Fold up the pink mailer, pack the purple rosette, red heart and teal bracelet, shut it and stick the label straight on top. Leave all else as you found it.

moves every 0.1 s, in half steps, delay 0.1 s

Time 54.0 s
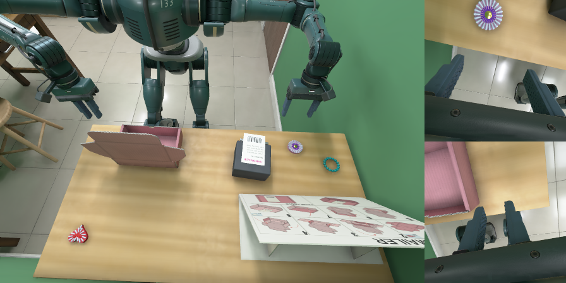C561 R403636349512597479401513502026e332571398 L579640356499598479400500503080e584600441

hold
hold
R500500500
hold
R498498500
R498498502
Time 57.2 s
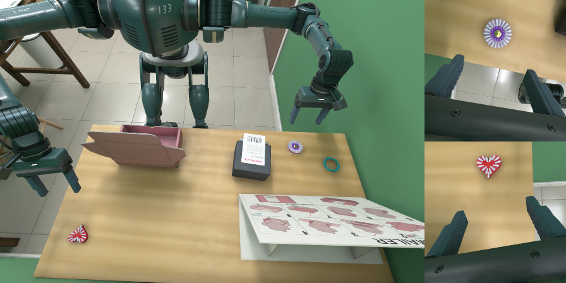C561 R397639283507586449401500486079e347577372 L582640347500598479400501503080e584601433

R504498497
hold
R503504495 L499506496
R506520471 L499528480
R508538444 L501554464
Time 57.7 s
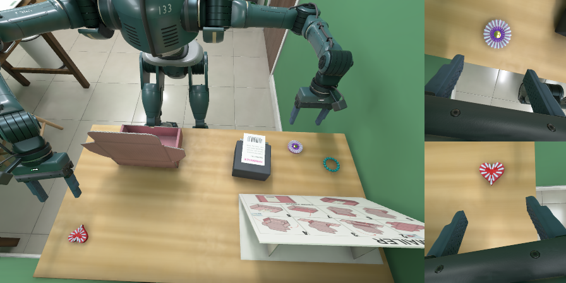C561 R398640281508585448401500485079e349577370 L582641346500598479400501503080e584601432

R512548433 L501566455
R512546433498500500500 L500562458
R510544434 L500538474
R511542438
R508526462 L500500500
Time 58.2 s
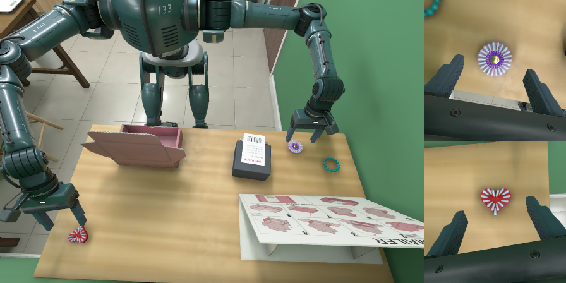C561 R400652263508585448401500485079e364589360 L582655337500598479400501503080e584596424

R502508488
hold
hold
R504532483500490500500 L499536494
R504560471500482500494 L500568488500500500494
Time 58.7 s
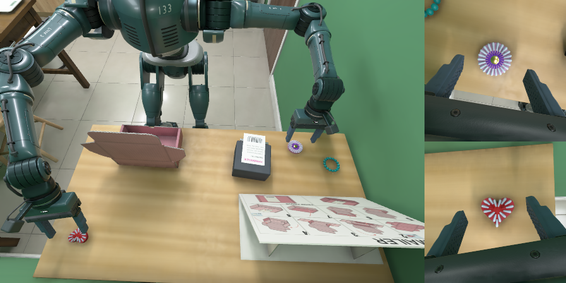C561 R401655260508585447401500484079e370593358 L581655337500598479400501503080e584596424

R503560481500486500500 L500562490
R501534494500496500495 L500536498
R500514500 L500514502500498500496
R500506500500500500500 L500506500
hold
